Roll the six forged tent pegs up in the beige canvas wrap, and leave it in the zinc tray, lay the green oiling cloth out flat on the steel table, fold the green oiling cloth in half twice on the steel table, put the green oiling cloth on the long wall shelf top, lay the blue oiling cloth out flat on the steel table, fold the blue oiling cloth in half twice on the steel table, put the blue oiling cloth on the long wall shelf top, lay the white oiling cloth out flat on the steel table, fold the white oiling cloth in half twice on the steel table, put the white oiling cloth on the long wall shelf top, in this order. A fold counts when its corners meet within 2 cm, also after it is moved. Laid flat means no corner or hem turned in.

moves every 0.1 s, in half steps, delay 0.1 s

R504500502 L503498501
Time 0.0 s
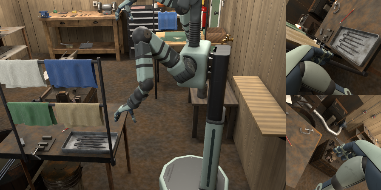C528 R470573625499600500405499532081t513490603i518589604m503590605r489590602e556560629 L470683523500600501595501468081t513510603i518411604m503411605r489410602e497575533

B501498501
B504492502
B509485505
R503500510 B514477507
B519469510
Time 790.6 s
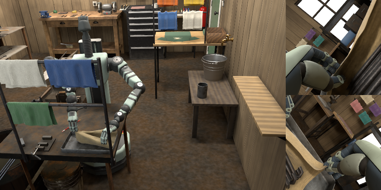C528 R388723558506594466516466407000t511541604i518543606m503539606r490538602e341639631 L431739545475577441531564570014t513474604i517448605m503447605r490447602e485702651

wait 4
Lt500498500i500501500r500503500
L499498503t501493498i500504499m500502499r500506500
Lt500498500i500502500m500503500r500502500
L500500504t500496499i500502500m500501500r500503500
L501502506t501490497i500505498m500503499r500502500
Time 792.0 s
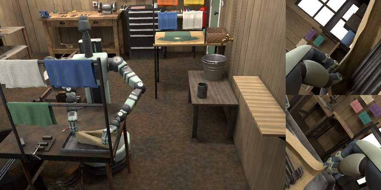C528 R388723558506594466516466407000t511541604i518543606m503539606r490538602e341639631 L432740546475577441531564570001t513467604i517454605m503454605r490456602e486702652

L498498504t500495500i500505500m500506500r500505500
Lt500494500i500507499m500506500
L499498503t500492498i500505498m500503498
Lt501481493i499512496m501507496
Lt503470487i498516493m501510495
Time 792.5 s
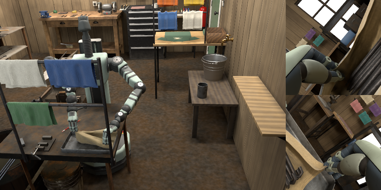C528 R388723558506594466516466407000t511541604i518543606m503539606r490538602e341639631 L432740546475577441531564570000t513468606i518457606m503458606r489461602e486702652

Lt503466483i497519491m501510495
hold
hold
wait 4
L499496503
L499492503502500499500
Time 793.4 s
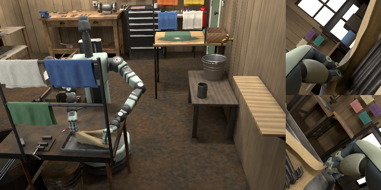C528 R388723558506594466516466407000t511541604i518543606m503539606r490538602e341639631 L432740546475577441531564570000t514466606i519457606m506459606r490461602e486702652

R498498504497502499500 L500488504504500500500
L500484509504500500500
R498498505497500499500 L501480511503500498500
R498498508 L501478511505500497500
R498496508496500500500 L502478512507500496500e508490502
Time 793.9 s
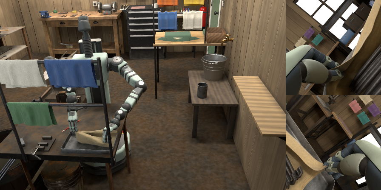C528 R388723559506593465515464408000t511541604i518543606m503539606r490538602e341639631 L432737547475578443531562572000t514466606i519457606m506459606r490461602e488699652

R499496507 L501480513507500496500
R499498507 L503482514505500497500
R499498510 L503482514505500497500
R499496510 L501482518506500499500
R499496510 L502484520508500498500
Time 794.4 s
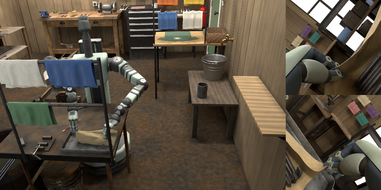C528 R388723560506593463515463408000t511541604i518543606m503539606r490538602e341639632 L433732551478582448533557575000t514466606i519457606m506459606r490461602e491696654

R500496512 L502484520507500496500
R499496514 L500486521505500497500
R499498514 L500488521505500497500
R500498512 L500490516505502497500
R500498509 L500494512
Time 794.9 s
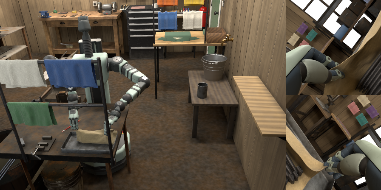C528 R388722563506593463515463409000t511541604i518543606m503539606r490538602e341638632 L434729556480586453534552579000t514466606i519457606m506459606r490461602e494692656

L499496507
L498496505
hold
hold
hold
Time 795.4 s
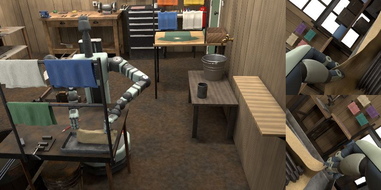C528 R388722564506593463515463409000t511541604i518543606m503539606r490538602e341637633 L434728557480586454535550579000t514466606i519457606m506459606r490461602e495691656

hold
R498498504
L498498504
R498496505499500498500 L499496507
R499496510497500499500 L500492512
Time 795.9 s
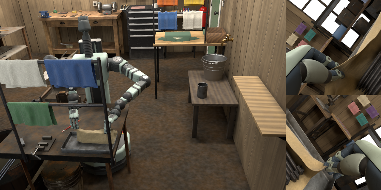C528 R388722564506593463515463409000t511541604i518543606m503539606r490538602e341637633 L434728558480586454535550579000t514466606i519457606m506459606r490461602e495691656

R498496513497498499500 L500488516
R500496516496498500500 L499486519
R498494517495498498500 L501488522
R502496520 L501492522
R499498519497498499500 L502494524
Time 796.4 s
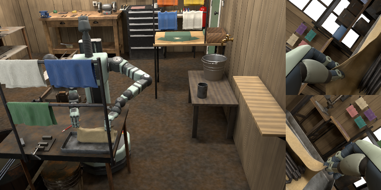C528 R388722567507591460517459410000t511541604i518543606m503539606r490538602e341636633 L435726562480586454535550579000t514466606i519457606m506459606r490461602e498690659

R500500521496498500500 L500496525498500501500
R499498519 L500496525497500502500
R501498518497498499500 L501496522497500502500
R500498516497498499500 L500498521
R498500513 L499498514498500501500
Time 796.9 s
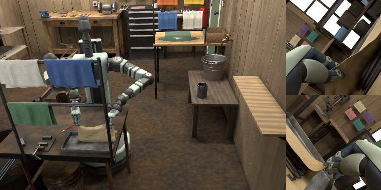C528 R389722572508590458518457412000t511541604i518543606m503539606r490538602e341635634 L436725567479585452534552578000t514466606i519457606m506459606r490461602e501690663

R498498508 L499498510e501510506
R498498504499500498500
hold
hold
hold
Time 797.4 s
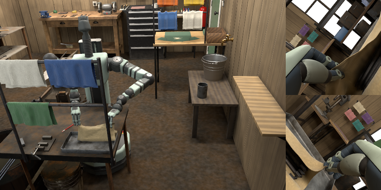C528 R389722573509590457518456412000t511541604i518543606m503539606r490538602e341635634 L436726569479585452534553578000t514466606i519457606m506459606r490461602e502691665

hold
hold
hold
hold
R498500501498500501500 L498500501
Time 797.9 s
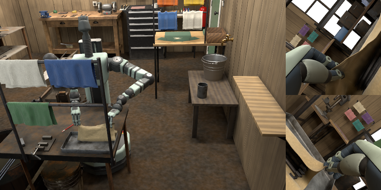C528 R389722573509590457518456412000t511541604i518543606m503539606r490538602e341635634 L436725569479585452534553578000t514466606i519457606m506459606r490461602e502691665

R498502501497500499500 L497502499497500499500
R498506497495498498500 L497504495496500500500
R497508495492498498500 L498506492495500503500
R498512492489498497500 L497510490493500504500
R498514492486496496500 L494512490490500503500
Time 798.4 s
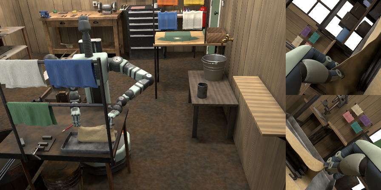C528 R389723571510588453519452414000t511541604i518543606m503539606r490538602e342637633 L435727567478583449533556576000t514466606i519457606m506459606r490461602e501692665

R498518492486496496500 L494514490490500503500
R497518495486498496500 L496514493490500503500
R498518497489498497500 L497514495490500503500
R499518498489496497500 L500516496493502504500
R498520501491496496500 L498516497495502503500
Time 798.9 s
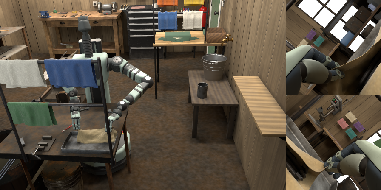C528 R389728569514582444519442421000t511540604i518542606m503539606r490538602e344642630 L435731564475578442531563571000t514466606i519457606m506459606r490461602e500696664

R497520499492496498500 L497516499494502501500
R497516499492498498500 L496516500494502501500
R498512501492498498500 L497512499
R499510503 L498508501498500501500
R499506503 L498504501498500501500
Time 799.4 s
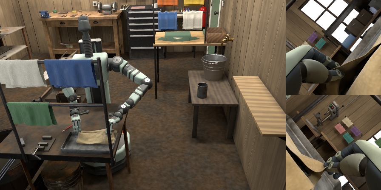C528 R389733568517577438521436426000t511540604i518542606m503539606r490538602e348647629 L435735563473575440531566568000t514466606i519457606m506459606r490461602e498700664

hold
hold
hold
R498500501503500501500 L498500504502500499500
R499502503505500502500 L498500504505500497500
R498502504511502503500 L499500503513500495500
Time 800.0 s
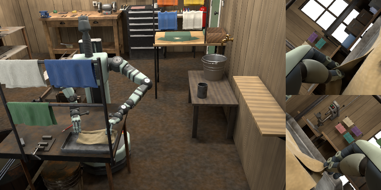C528 R389734569517578440521438425000t511540604i518542606m503539606r490538602e348647629 L435736564473576440532565569000t514466606i519457606m506459606r490461602e498700664

R498504505519502505500 L498500505518500492500
R498506505524502505500 L498502505522500490500
R501506506524502505500 L498504505522500490500
R500506504522504506500e488496500 L499502503522500490500
R500504504520504507500 L498502504520500491500
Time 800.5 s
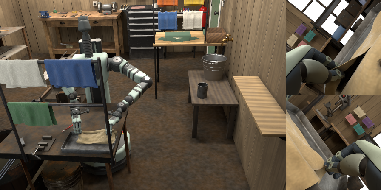C528 R389736570512588454522453415000t511541604i518543606m503539606r490538602e346645629 L435737565479586454536550579000t514466606i519457606m506459606r490461602e498695661

R498504505516502505500 L498500504515500494500
R499502503510500501500 L499500503509500495500e492500491
L499498503505500497500
hold
hold
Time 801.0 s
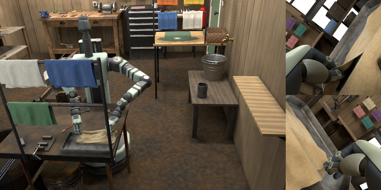C528 R389737570509593463522462410000t511541604i518543606m503539606r490538602e344644629 L435738565483592463538540583000t514466606i519457606m506459606r490461602e497693659

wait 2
R498498504503500501500
Rt506528485 L498498501503500498500t502468484
R498496501505502502500t504520490i498486493m501495496r500502500 L498496501507500496500t501476489i497514494m498506496r500498500
R498498501511502503500t503508497i499492497m500498498 L498494501511500496500t499487495i498507497m497503497r500497500
R498496504514502504500t502495500i499500499m500504499r500506500 L499494503513500495500t498500499i498498500m498497499r500493500
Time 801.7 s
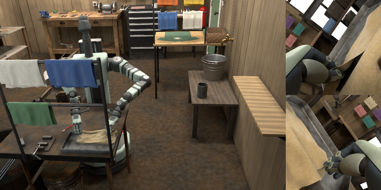C528 R389737571508594467521466409000t511541604i519543606m504540606r490539602e344643630 L435738565485593467539537585000t514466606i520457606m505459606r490460602e496691657

R496496505514502504500t501496501i499498500m500501500r500502500 L499494503514500492500t498498499i498502499m499499499r500498500
R498494504515502503500t502491501i499502499m500504500r500505500 L499494503516500491500t499502499i498499499m500496500r500496500
R498494504515502503500i499500499m500502500r500502500 L499494503517500493500t499500499i499500499r500499500
R498496504515502503500t502489500i499502499m500506500r500505500 L499496503517500493500t500504499i498497498m500494500r500495500
R498496504515502503500t502494500i499500499m500504501r500501500 L498496505517500493500t500502499i499498499m500497500r500498500
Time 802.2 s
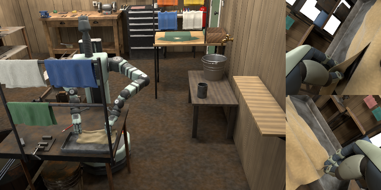C528 R389736572505598480521479404000t512533605i518546605m503543605r490545602e344641631 L435737566491598480541522589000t512467604i517455605m503455605r490455602e492686652

R498496504515502503500t502493499i499503499m500507501r500504500 L500494504517500493500t500505500i500495500m500496501r500495500
R498496504514502504500t500498500i500503500 L500496504516500491500
R498496504514502504500t499497500i500506501m500506500r500507500 L498496504514500492500t501506501i501494501m500495500r500494500
R498496505515502503500t499499501m500503500r500505500 L498496505513500495500t501502501i501498501m500498500r500497500
R498496505515502503500t499496500i500506500m500505500r500507500 L498496505515500494500t500505500i500496500m500495499r500495500
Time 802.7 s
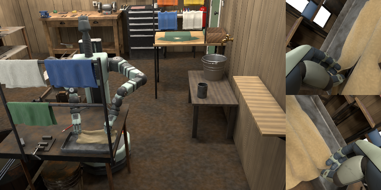C528 R388736573502600492519492402011t513527604i517550605m503551605r490550602e344640631 L436737567497600493541508591011t512472604i517449605m503449606r489449602e488682647

R498496505515500503500t500499500i501502500m500501500r500502500 L500496504514500492500t500501500i500499500m500499500r500499500
R498496505515500503500t500496500i501504500m500504500r500504500 L498496505512500493500t500504500i500496500m500496500r500496500
R498496505515502503500t500499500i500501500m500501500r500501500 L499496507513500495500t500501500i500499500m500499500r500499500
R498498505514502504500t500496500i500504500m500504500r500504500 L499496507515500494500t500504500i500496500m500496500r500496500
R498498505513502502500t500499500i500501500m500501500r500501500 L499496507514500492500t500501500i500499500m500499500r500499500
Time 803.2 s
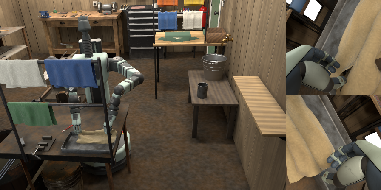C528 R388735574499600507518507402020t513523604i518556605m503556605r490556602e344640632 L436736568502600506542494591019t513476605i518445605m503445605r489444602e482678643

R497498506514502501500t500496500i500504500m500504500r500504500 L499498507514500492500t500504500i500496500m500496500r500496500
R498498505515502503500t500499500i500501500m500501500r500501500 L499498507513500495500t500501500i500499500m500499500r500499500
R499498507514500504500t500496500i500504500m500504500r500504500 L498496508511500496500t500505500i500496500m500496500r500496500
R499496507511500503500t500499500i500501500m500501500r500501500 L499496507510500494500t500501500i500499500m500499500r500499500
R498496505507500501500t500496500i500504500m500504500r500504500 L498498505507500496500t500504500i500496500m500496500r500496500
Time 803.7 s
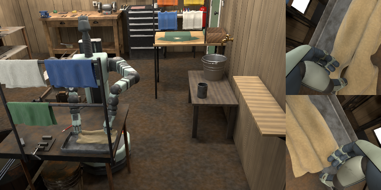C528 R388735576496598521517521404029t513519604i518560605m503560606r489561602e346641631 L436736570508598519541479589028t512481605i518440605m503440605r489440602e474674639

R498498504504500500500t500493500i500506500m500506500r500506500 L498498505503500498500t500507500i500494500m500494500r500494500
R498500501t500490500i500509500m500509500r500509500 L500500504502500499500t500510500i500491500m500491500r500491500
Rt500492500i500507500m500508500r500507500 Lt500508500i500492500m500492500r500492500
hold
hold
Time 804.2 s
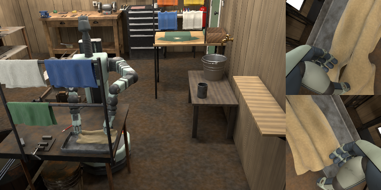C528 R388735576496597524516524404046t512510604i518569605m503569606r489569602e346641631 L436736571510597522540476588046t512490605i518432605m503432605r489431602e473673638

R498498504 L498498504502500499500i500500499r500500499
R496498505 L498498505t500501500i500499500r500499500
R492500507503500501500 L498498508503498498500t500502500m500499500
R492500509 L499498510507496496500
R492502509503500501500 L497500511509496495500t500502500i500499500m500498500r500499500
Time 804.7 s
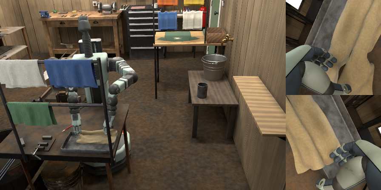C528 R388735577496597525516525405050t512508604i518570605m503571606r489571602e346641631 L437736572511597524540474588051t512492605i518429605m503429605r489428602e473673638

R492504507503500501500 L498500513510496497500i500498500m500498500r500498500
R495506507 L500502512508498498500t500502500m500498500
R497508506502500499500 L500504509505498497500r500498500e488490495
R498514505 L502508508t500503500i500498500m500498500r500498500e492490498
R498518504 L502512508e500496500
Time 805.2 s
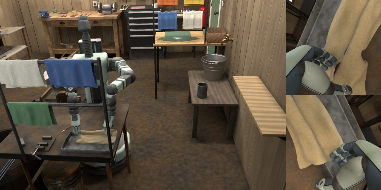C528 R386737578496596527516527405050t512508604i518570605m503571606r489571602e345642631 L437737574513594531536466587056t512495605i518427605m503427605r489426602e469670636

R499518503e505518493 L501512506t500503500i500497500m500497500r500497500e500502500
R499512503498500501500t500501500m500499500r500499500e501516497 L500508504r500498500
R497500506493500499500 L498500505494498501500t500502500i500498500m500497500r500498500
R494476506485498497500i500499500m500498500 L497482502487498505500t500502500i500498500r500498500
R493464511482496496500t500505500i500498500r500496500 L495474503483496507500
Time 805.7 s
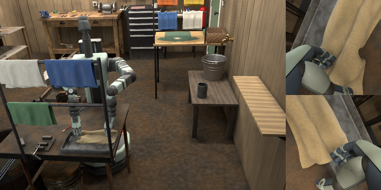C528 R386740579496597524517524404049t512509604i518570605m503570606r489570602e344641631 L437739575512595528536469588063t512498605i518423605m503423605r489423602e474671638

R490460510482496496500t500501500i500499500r500499500 L493470499483496507500t501502500i500498500m500499500r500498500
R491464508484496495500t500504500i500498500m500498500r500499500 L491476496481496506500m500499500
R492472509484496495500t500499500 L489484493481496506500t500501500m500499500
R494480510484496495500 L489490488482496505500
R495484512486496496500t500499500r500499500 L486492483482498505500t500501500m500499500
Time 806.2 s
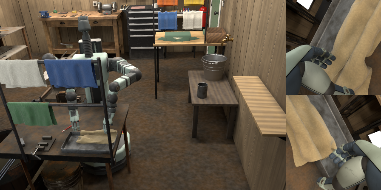C528 R384731581499600507521508402043t513512605i518568605m503568606r489568602e338634635 L435733573505599513534486593067t513500605i518421605m503422605r489421602e481671642

R494484515486496496500 L482494476481498506500
R495486516486494496500 L479494471481496506500i500499500m500499500r500499500
R496486518486494496500t500501500i500499500m500499500 L476496465482496505500
R497490520486496496500r500499500 L475496464482498505500m500499500
R497490520486496496500t500504500i500497500m500498500 L476496461481498506500
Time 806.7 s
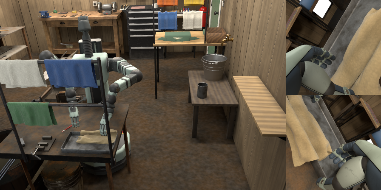C528 R383727584502600495525494403043t512511604i518567605m503567606r489567602e335630637 L429732564499600496531504595068t513501605i518420605m503420605r489420602e480674641

R497492520486496496500t500501500i500499500 L476498461481496506500t500501500i500499500r500499500
R495494519486496496500 L476498461481496506500
R495496519486494496500 L477498463481498506500
R495498519485494494500 L479500466482498505500
R496500521485494490500 L480502468484496504500
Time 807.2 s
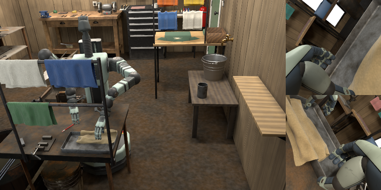C528 R383726588506598482529481406040t513513604i518566605m503565606r490567602e333629638 L423732553493598479528522593070t513502605i518419605m503420605r489419602e476678639

R496504521486494487500 L478504469484496504500
R496506521486494487500 L478508469486496503500
R497510520489494488500 L482510471488498502500e473524490
R496510518490496490500 L484508477488498502500e477526492
R496506514492498491500 L489508485492498502500
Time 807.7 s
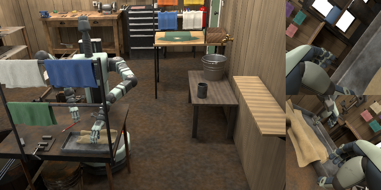C528 R382728593517594471531466411040t512513604i518566605m503565606r490567602e326633636 L417733544491594467525534591070t513502605i518419605m503420605r489419602e471683637

R498502508494498494500 L493502492494498501500
R500500504
hold
L501498502
hold
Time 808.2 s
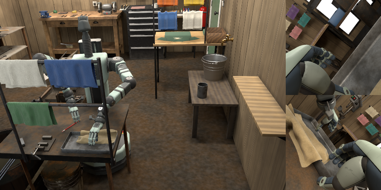C528 R382728594521592467531462413040t512513604i518566605m503565606r490567602e324635635 L416734542491593464523538590070t513502605i518419605m503420605r489419602e470684637

hold
hold
hold
R501500502
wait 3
L499502503
L499506503
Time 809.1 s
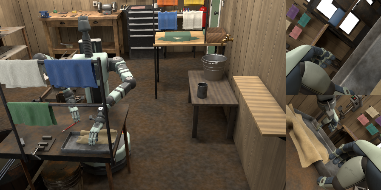C528 R382729594521592468531462413040t512513604i518566605m503565606r490567602e324635635 L416734542491593464523538590070t513502605i518419605m503420605r489419602e470684637

L498512504498500501500
L498516504
L496518505496500500500
L496518505496500500500
L497516506496500500500
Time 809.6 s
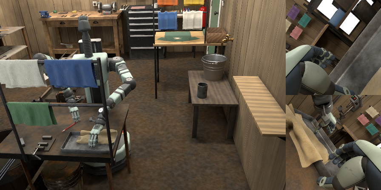C528 R382729594521592468531462413040t512513604i518566605m503565606r490567602e324635635 L415739542490592462523540589070t513502605i518419605m503420605r489419602e469687637

L498510505496500500500
L499504507497500502500
L501500511
L500498516
L500494521
